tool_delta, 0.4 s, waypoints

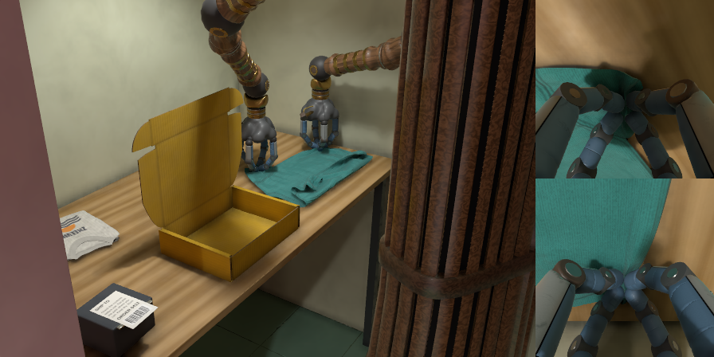R 174 813 1954, 0 100 0, -18 0 98, 8, tips 0 -15 175, 12 0 173, 1 12 173, -13 -2 173. L -43 816 1781, 0 100 0, -92 0 40, 10, tips 0 15 173, 13 -1 172, 1 -14 173, -13 0 172. Base. Camera 829, 0 43 90, 100 1 0

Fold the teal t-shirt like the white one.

R500500503500500500508t500496503i506500504m499505504r496502504 L500499503500500500501t500502502i502501502m499500501r500500501 B500500500
